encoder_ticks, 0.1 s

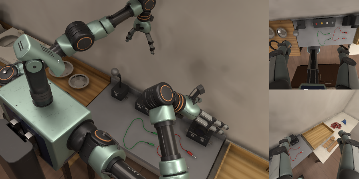R joints 54 101 136 -103 106 -34, 373 -474 644, 67 -52 -53, -53 -83 16, 126, tips 0 -75 146, 12 74 147, -12 74 147. L joints 110 -21 4 8 -114 113, 623 10 534, 0 0 -100, 0 -100 0, 126, tips 0 75 145, 12 -74 147, -12 -74 147. Torso joints 870. Base. Camera -234 -583 1327, 56 39 -73, 63 -77 7
2658,3201,3597,874,3249,1656,126,0,-75,146,12,74,147,-12,74,147,3304,1811,2098,2135,757,3329,126,0,75,145,12,-74,147,-12,-74,147,870,0,0,2048

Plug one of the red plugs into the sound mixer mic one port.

2648,3219,3596,888,3226,1662,126,0,-73,146,12,72,147,-12,72,147,3306,1811,2095,2136,758,3329,126,0,75,145,12,-74,147,-12,-74,147,870,0,0,2048
